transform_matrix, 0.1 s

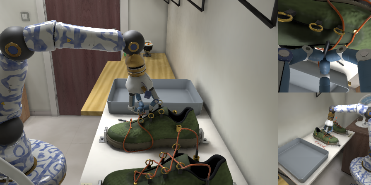R 532 114 1197, 11 21 -97, -99 6 -10, 4, tips 0 -11 133, 8 6 133, -7 4 132. Base. Camera 642 -643 1567, -15 92 -37, 99 17 1
matrix: -0.036 -0.993 0.113 0.532 -0.977 0.059 0.207 0.114 -0.212 -0.103 -0.972 1.197; gripper: 0.004; thumb: 0.000 -0.011 0.133; index: 0.008 0.006 0.133; middle: -0.007 0.004 0.132
base: 0.000 0.000 0.000

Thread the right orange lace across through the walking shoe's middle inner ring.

matrix: 0.034 -0.994 0.108 0.538 -0.978 -0.011 0.208 0.114 -0.205 -0.113 -0.972 1.196; gripper: 0.002; thumb: 0.000 -0.009 0.132; index: 0.007 0.005 0.132; middle: -0.008 0.005 0.132
